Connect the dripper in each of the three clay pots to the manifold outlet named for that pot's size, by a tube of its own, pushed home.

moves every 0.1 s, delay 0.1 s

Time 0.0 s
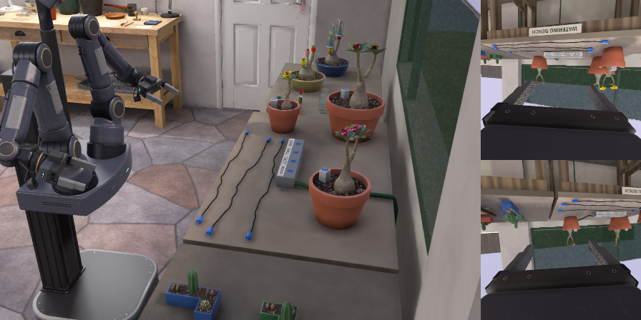C528 R390687567594534501499501600110e341614624 L426692746584531455548496588110e351614729

hold
B502502500
B508507499
B517514498
B526521497
L503501502 B534527496
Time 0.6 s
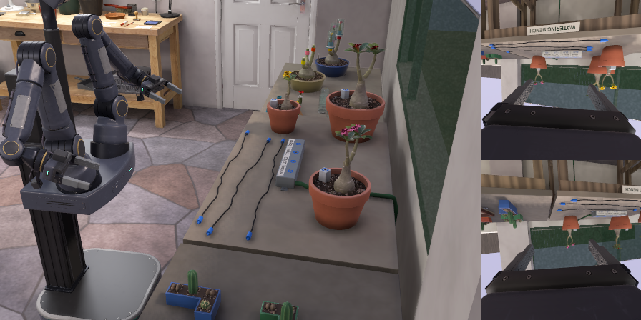C528 R394687570594534500499501600110e344614626 L431691748584531455548496588110e355614731

B540533495
B546538494
B549541494
B552543494
B555545494
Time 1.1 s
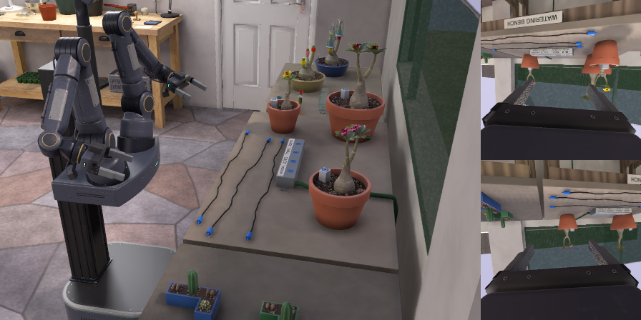C528 R418687583594534499501501600110e367614639 L458691761583531453550496587110e380614744

B555544494
R501499501 B552543494
B548539494
B544536495
B538531496
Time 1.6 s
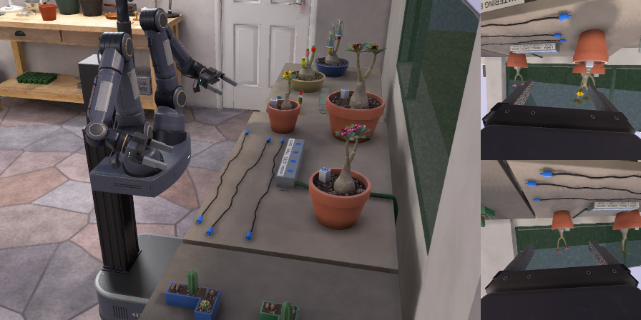C528 R447687599594535496503502600110e397614656 L491692776582531452552496585110e412614760

B531526496
B524520497
B516513498
B507506499
hold
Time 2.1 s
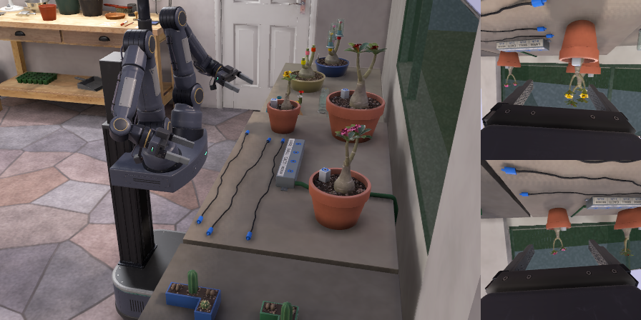C528 R461687606594535495504502600110e414614665 L507692783581531451553497585110e430614769

hold
hold
hold
R500500501490496501460 L500500501509503495460
R500500500477492501460 L500500500519507488460
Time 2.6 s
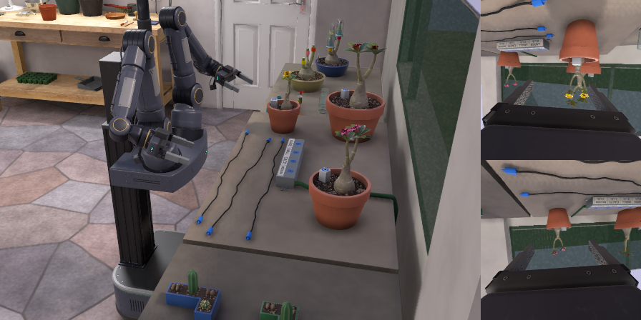C528 R460687606594535495504503600110e414614665 L506692783581531451553495585110e430614769

R500499500464487501460 L500500500531512481460
R500499500455483502460 L500500501540515476500
R499500501450481503460 L500499501544517474500e496501502
R499500501447481503460 L500499500545517473460
R500500500448481502466 L500500500545517473460
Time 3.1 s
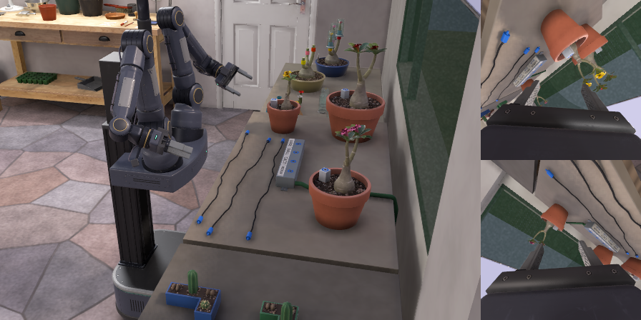C528 R460687606594535496478568570066e413614665 L506691783581531451554429545077e428614771

R500499500448481502500 L499500500545517473466
R500500500449481503500 L499500500545517473500
R500500501448481503500e501500501 L500500500545517473500e496501503
R500499500447481502500 L500500501546517473500
R500499500449481502500 L500500501545517473500
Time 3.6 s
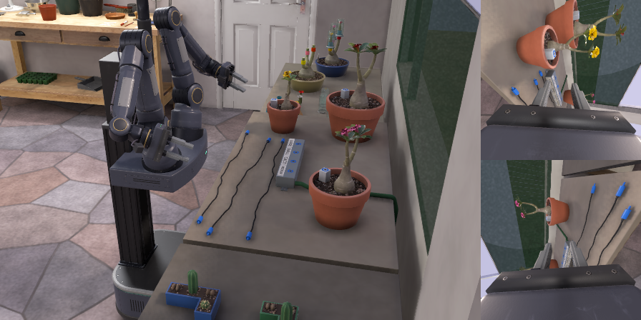C528 R460687606594535495465593487036e412614666 L506691783581531451517406470041e424615772

R500500500449481503500 L500500500544517473500
R500500501450482503500 L500500500543516474500e496501503
R500500501458485502500 L500500500537514478500
R500500500470489501500 L500500500526510485500
R500500499483493502500 L500501500515506492500
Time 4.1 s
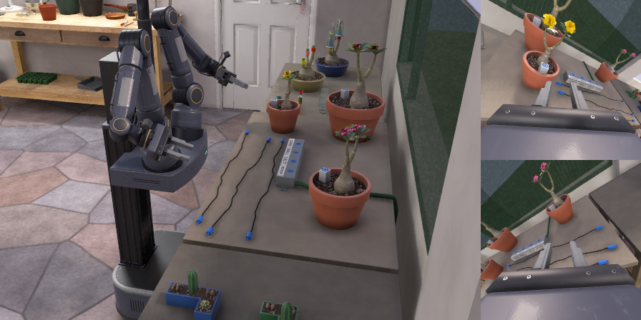C528 R460687606594534495481540410036e411614666 L506692783581531451463462415036e422616774

R502501499493496502500 L501501500507504498500
R505503497497496505500 L502504498505506502500
R508506495496494508500 L503507495506509504500
R510508494494491510500 L503509493509512505500
R511510493494490511500 L504510493511513505500
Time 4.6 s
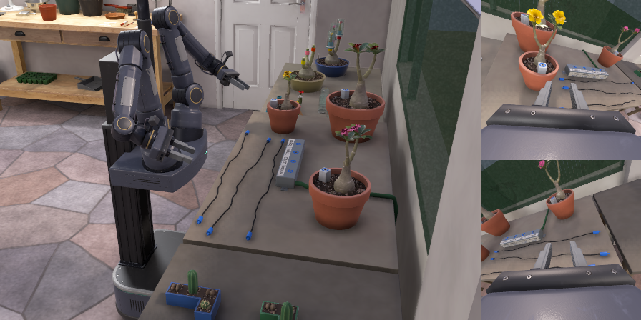C528 R463689604591542500488525404036e410614665 L507694781575538446451476416036e422616776

R511511492493490512500 L504512492511514505500
R512511491493490513500 L504512491511514505500
R512511492492489513500 L504513491512514505500
R511511492492489513500 L503512490513514505500
R511510492492490513500 L503512490512514505500
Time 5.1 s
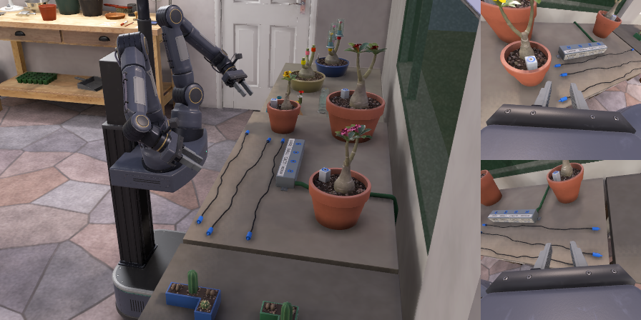C528 R469695600578562510504511401036e410615659 L509700776556556439433487427036e426615782

R512510492492490513500 L504512490512513504500
R512510492491490513500 L504513490513513504500
R512511491491490512500 L503513490513513504500
R511511491491489512500 L504512489513513503500
R511511492491489513500 L504512489513513503500
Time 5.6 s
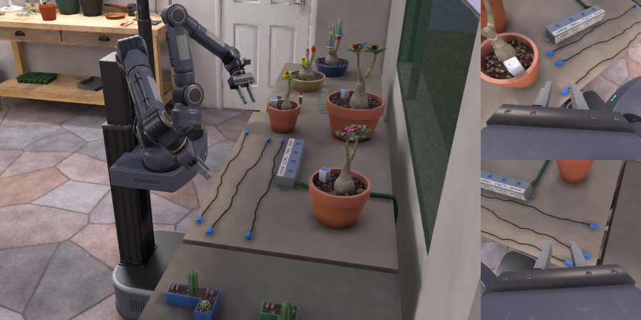C528 R475701595559580512522499402036e411617652 L511707771536574443417497444036e430615788

R512511492490490513500 L504512489514513503500
R512511492490490512500 L505512489514513502500
R512510491490489512500 L505511488514513502500
R511510491490489513500 L505510489514513502500
R511510491489490512500 L506510489514513501500
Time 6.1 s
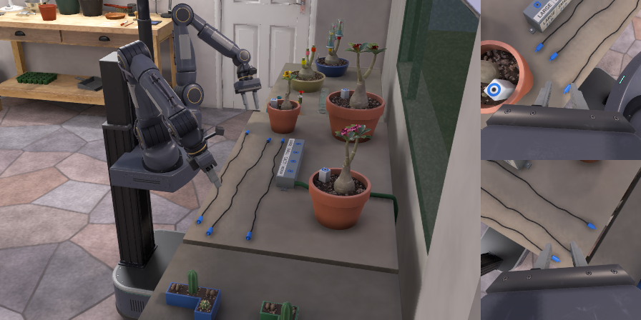C528 R481707591537593507542490410036e415619643 L514713765520588457406504465036e438616794

R511511491489490512500 L507511489514513501500
R512510491489490512500 L507512488514512500500
R512510492489490512500 L508511488514512500500
R511510491489490512500 L509511487514512499500
R510510491489490512500e515510485 L510511488515511499500e541514514
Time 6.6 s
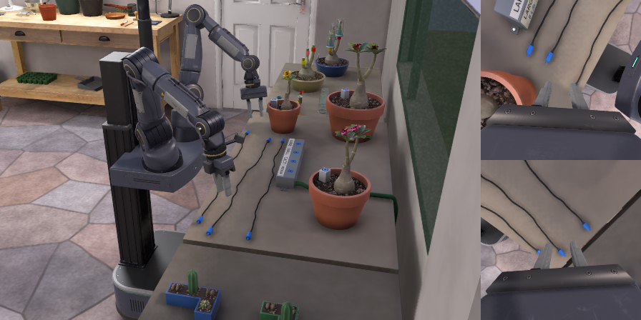C528 R488713586516598493560485422036e421623635 L518719758511597477401509489036e452619803

R511510491489490511500 L510512487515511498500
R511510491488490511500 L512511488515511498500
R511509491488490511500 L512509487516512498500
R511508492488490511500 L512508488516511499500
R511508492489490511500 L512507487516510498500
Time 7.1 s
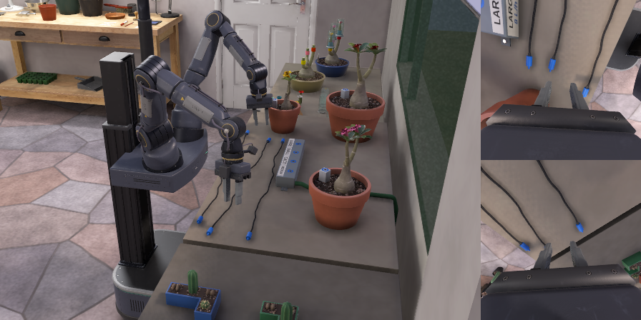C528 R494718581498597474576485437036e430628628 L524725751511599502401511513036e475627805

R511508492489490511500 L512507487516510498500
R511509492488490511500 L514505487516510497500
R511508492488491510500 L515504489516510497500
R511508493488491510500 L517502490516510497500
R511507493489491510500 L518501491516510497500
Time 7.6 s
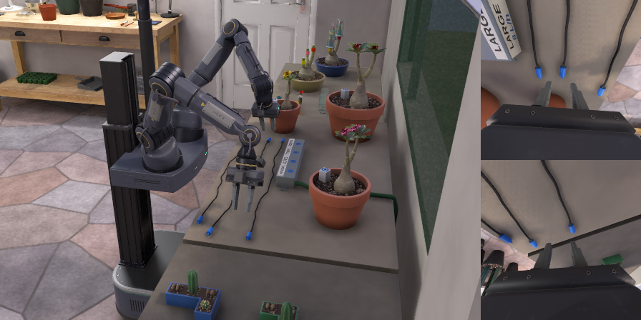C528 R500723576487588454588490454036e442633626 L532728744518594527406508533036e493634793

R512508493489490510500 L519500491517510497500
R511507493489491509500 L519499491516510496500
R510506494489492508500 L517499492515509496500
R509504495491493507500 L514499494512507497500
R505502497494495505500 L509499496508504498500
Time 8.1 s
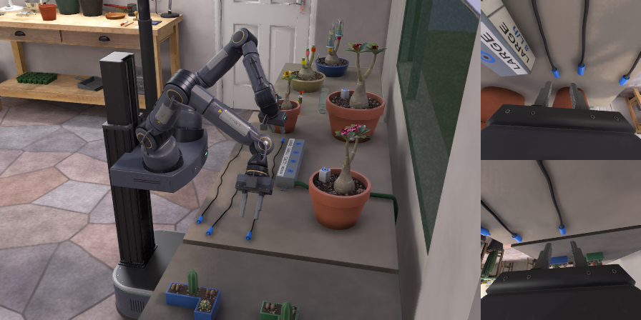C528 R506727572482574436596498471036e453638625 L542728739529582549413501550036e503640777

R502501499497498503500 L505499498504502499500
R500500501498499501500
hold
hold
hold
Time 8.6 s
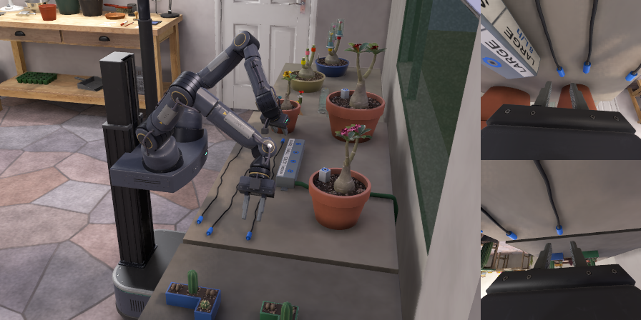C528 R508728572481570432597500474036e457640626 L544728738532579553415500552036e505642772

hold
hold
R498498501 L498499502
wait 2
R499498501
hold
R499499501500500500494 L499499501500501499503
R499501500 L500501502500502499500
